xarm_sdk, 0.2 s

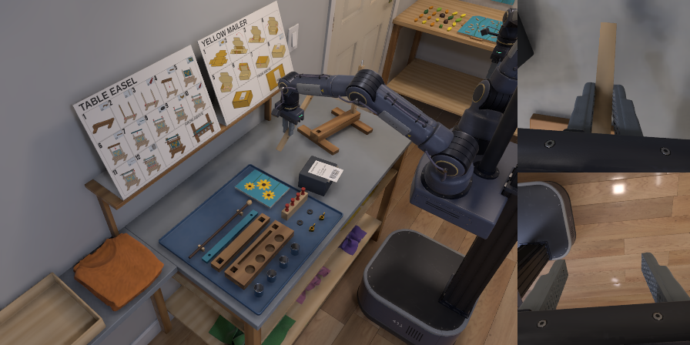R 127 -469 282, 0 0 -100, 0 -100 0, 76. L 657 222 140, 2 -5 -100, 100 -9 2, 17. Base. Camera -71 1333 1159, 45 -57 -69, -78 -62 0
right.set_servo_cartesian([127.4, -469.0, 282.0, -179.9, -0.1, -0.1])
right.set_gripper_position(586)
left.set_servo_cartesian([656.9, 222.3, 140.1, 178.6, 3.0, 85.0])
left.set_gripper_position(132)
base.move(0.0, 0.0, 0.0)

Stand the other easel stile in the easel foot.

right.set_servo_cartesian([127.3, -468.9, 282.0, -179.9, -0.1, -0.1])
left.set_servo_cartesian([656.6, 222.0, 140.0, 178.6, 3.3, 85.0])
left.set_gripper_position(0)
base.move(0.0, -0.1, 0.0)
